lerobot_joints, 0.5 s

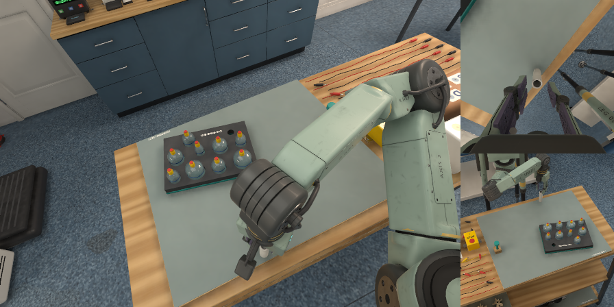R joints 26 111 -57 136 -52 97 -17, 394 207 130, 0 0 -100, -71 -71 0, 39. Torso joints 571. Base. Camera 296 251 624, 57 -5 -82, -25 -96 -11
{"j1.pos": 26.1, "j2.pos": 110.5, "j3.pos": -56.6, "j4.pos": 135.6, "j5.pos": -51.7, "j6.pos": 96.5, "j7.pos": -17.0, "grip.pos": 32, "t1.pos": 571.1, "forward.pos": 0.0, "left.pos": 0.0, "turn_left.pos": 0.0}

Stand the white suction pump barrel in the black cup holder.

{"j1.pos": 26.2, "j2.pos": 109.5, "j3.pos": -59.1, "j4.pos": 137.6, "j5.pos": -54.1, "j6.pos": 94.7, "j7.pos": -16.5, "grip.pos": 32, "t1.pos": 571.1, "forward.pos": -0.2, "left.pos": -0.3, "turn_left.pos": 0.0}
